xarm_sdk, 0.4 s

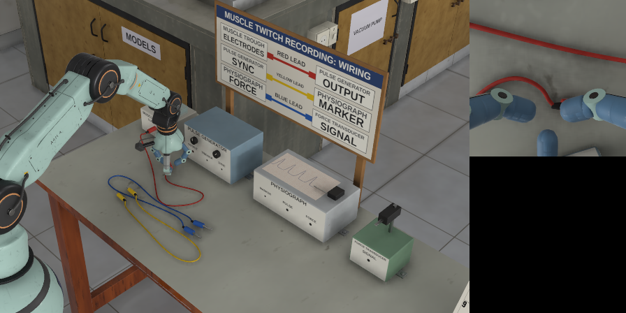R 608 163 26, 7 6 -100, 75 65 10, 24, tips 0 -20 132, 18 10 132, -18 10 132. Base. Camera -457 -1175 1308, 57 57 -59, 71 -71 1
arm.set_servo_cartesian([608.2, 162.9, 25.6, 174.4, 0.0, 130.7])
arm.set_gripper_position(145)
arm.move_thumb(0.0, -19.8, 131.8)
arm.move_index(17.6, 10.1, 131.7)
arm.move_middle(-17.6, 9.9, 131.5)
base.move(0.0, 0.0, 0.0)

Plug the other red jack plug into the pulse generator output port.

arm.set_servo_cartesian([607.1, 162.9, 85.4, 174.5, 0.0, 130.7])
arm.set_gripper_position(127)
arm.move_thumb(0.0, -18.0, 131.8)
arm.move_index(14.7, 8.4, 131.5)
arm.move_middle(-14.4, 8.5, 131.4)
base.move(-0.2, 0.0, 0.0)
